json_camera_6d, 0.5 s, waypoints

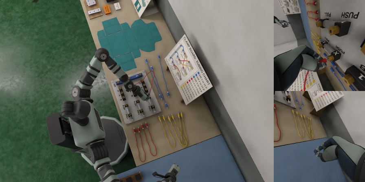R 224 495 1320, 5 34 94, 65 -72 22, 0, tips 9 38 102, 17 42 105, 5 37 57, -8 35 50. L 93 38 1608, 70 -6 71, -36 -89 28, 3, tips 13 -29 105, 13 -50 106, 5 -37 55, -9 -36 48. Base. Camera 2408, -4 -34 -94
{"right": {"position": [0.224, 0.495, 1.320], "rotation": [-0.756, -0.603, 0.256, 0.653, -0.723, 0.224], "gripper": 0.000, "thumb": [0.009, 0.038, 0.102], "index": [0.017, 0.042, 0.105], "middle": [0.005, 0.037, 0.057], "ring": [-0.008, 0.035, 0.050]}, "left": {"position": [0.093, 0.038, 1.608], "rotation": [-0.617, 0.459, 0.640, -0.365, -0.887, 0.284], "gripper": 0.003, "thumb": [0.013, -0.029, 0.105], "index": [0.013, -0.050, 0.106], "middle": [0.005, -0.037, 0.055], "ring": [-0.009, -0.036, 0.048]}, "base": [0.000, 0.000, 0.000]}

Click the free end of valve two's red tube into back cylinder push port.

{"right": {"position": [0.224, 0.495, 1.320], "rotation": [-0.756, -0.603, 0.256, 0.653, -0.723, 0.224], "gripper": 0.000, "thumb": [0.011, 0.038, 0.102], "index": [0.016, 0.042, 0.105], "middle": [0.005, 0.037, 0.057], "ring": [-0.008, 0.035, 0.050]}, "left": {"position": [0.092, 0.038, 1.615], "rotation": [-0.646, 0.358, 0.674, -0.205, -0.932, 0.298], "gripper": 0.000, "thumb": [0.017, -0.050, 0.095], "index": [0.017, -0.029, 0.097], "middle": [0.005, -0.037, 0.053], "ring": [-0.009, -0.036, 0.048]}, "base": [0.000, 0.000, 0.000]}
